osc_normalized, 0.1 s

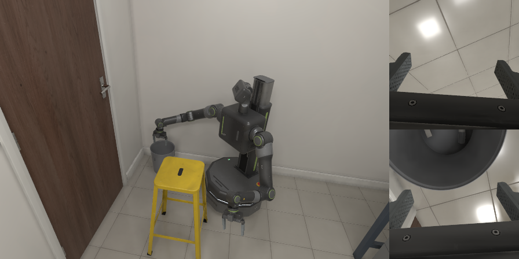R 406 -601 379, 0 0 -100, -53 85 0, 110. L 465 440 388, 19 37 -91, -36 89 29, 110. Camera 1212 1014 1660, -50 -68 -53, -82 57 4

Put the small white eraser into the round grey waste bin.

[-0.002, 0.005, -0.002, 0.000, 0.000, 0.000, -1.00, 0.000, 0.000, 0.000, 0.000, 0.000, 0.000, -1.00]
